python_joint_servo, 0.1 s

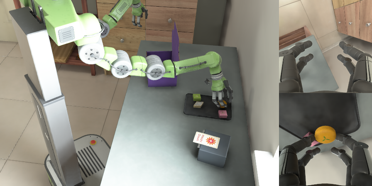R joints 21 49 13 34 128 97 117, 669 -527 48, 10 -45 -89, 97 22 0, 43, tips 18 -29 146, 18 30 147, -18 21 145, -18 -22 145. L joints 8 31 32 60 126 130 -31, 689 310 152, 33 17 -93, 83 42 37, 62, tips 18 39 147, 18 -39 146, -18 -39 146, -18 39 146. Torso joints 681. Base. Camera -381 -1313 1208, 41 63 -66, 84 -55 -1
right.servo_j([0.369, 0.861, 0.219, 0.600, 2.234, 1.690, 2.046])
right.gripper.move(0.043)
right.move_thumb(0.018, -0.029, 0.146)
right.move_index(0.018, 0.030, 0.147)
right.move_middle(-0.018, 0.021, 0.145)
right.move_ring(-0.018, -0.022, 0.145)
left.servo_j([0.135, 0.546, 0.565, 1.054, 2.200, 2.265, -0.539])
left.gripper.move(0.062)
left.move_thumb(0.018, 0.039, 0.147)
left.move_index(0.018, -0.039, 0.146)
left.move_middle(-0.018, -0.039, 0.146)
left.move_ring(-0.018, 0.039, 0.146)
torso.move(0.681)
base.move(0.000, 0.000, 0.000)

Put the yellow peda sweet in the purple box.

right.servo_j([0.356, 0.661, 0.419, 0.758, 2.160, 1.878, 1.880])
right.gripper.move(0.028)
right.move_thumb(0.018, -0.023, 0.145)
right.move_index(0.018, 0.022, 0.145)
right.move_ring(-0.018, -0.021, 0.145)
left.servo_j([0.136, 0.544, 0.566, 1.055, 2.200, 2.266, -0.540])
left.move_index(0.018, -0.039, 0.147)
left.move_middle(-0.018, -0.039, 0.147)
left.move_ring(-0.018, 0.039, 0.147)
